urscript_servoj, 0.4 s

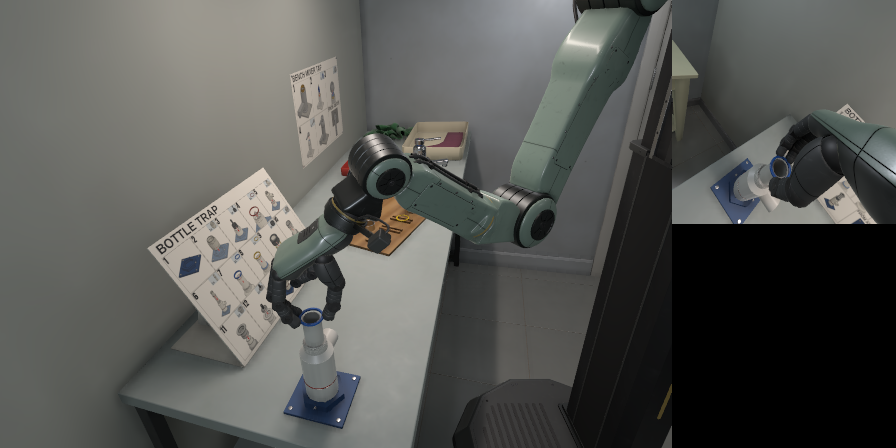R joints -33 21 105 -18 -94 22, 604 282 195, -1 -3 -100, 100 6 -1, 33, tips 20 30 148, 31 82 150, 8 82 150, -14 52 67. Torso joints 735. Base. Camera 487 779 617, 11 -88 -47, -99 -7 -10
servoj([-0.5746, 0.3748, 1.8301, -0.3173, -1.6383, 0.3879])
rq_move(182)
set_thumb([0.020, 0.030, 0.148])
set_index([0.031, 0.082, 0.150])
set_middle([0.008, 0.082, 0.150])
set_ring([-0.014, 0.052, 0.067])
set_torso([0.735])
set_base([0.000, 0.000, 0.0000])

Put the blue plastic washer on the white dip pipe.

servoj([-0.5731, 0.3663, 1.8187, -0.3150, -1.6201, 0.3939])
rq_move(214)
set_thumb([0.020, 0.039, 0.146])
set_index([0.030, 0.079, 0.149])
set_middle([0.008, 0.077, 0.148])
